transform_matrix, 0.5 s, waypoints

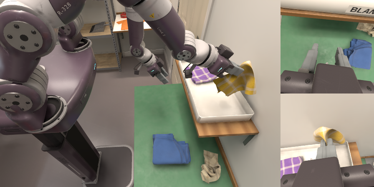R 667 -63 1310, 87 5 -50, 5 -100 0, 3. L 468 152 1103, 59 -6 -81, -11 -99 0, 42. Base. Camera 363 -461 1653, -4 68 -73, 100 -2 -7
right matrix: 0.496 0.054 0.866 0.667 0.023 -0.999 0.049 -0.063 0.868 -0.004 -0.497 1.310; gripper: 0.003
left matrix: 0.801 -0.107 0.588 0.468 -0.086 -0.994 -0.064 0.152 0.592 0.000 -0.806 1.103; gripper: 0.042
base: 0.000 0.000 0.000

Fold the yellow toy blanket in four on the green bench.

right matrix: 0.528 0.346 0.775 0.661 0.064 -0.927 0.371 -0.041 0.847 -0.146 -0.511 1.308; gripper: 0.002
left matrix: 0.802 -0.107 0.588 0.468 -0.087 -0.994 -0.063 0.152 0.592 -0.001 -0.806 1.103
